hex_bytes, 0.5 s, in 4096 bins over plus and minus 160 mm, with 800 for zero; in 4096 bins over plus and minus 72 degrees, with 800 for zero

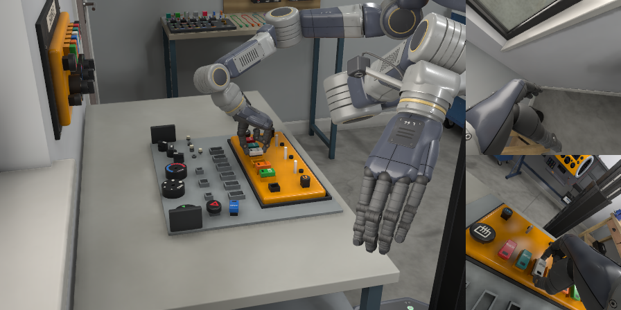R 54 613 1268, 1 100 0, 98 -1 21, 19, tips 15 23 124, 16 68 125, 6 45 63, -10 42 56, -22 42 51. L 191 391 598, 0 100 0, 58 0 82, 96, tips 15 12 123, 21 -106 124, 4 -106 125, -13 -107 122, -28 -104 102. Base. Camera 673, 0 45 90, 100 1 0

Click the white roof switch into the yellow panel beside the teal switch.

8057F8856800800800F5D82189A7B682376D7B4800800800800800800800800800800800800800800800000800800800800800800800800800800800800800800800800800800
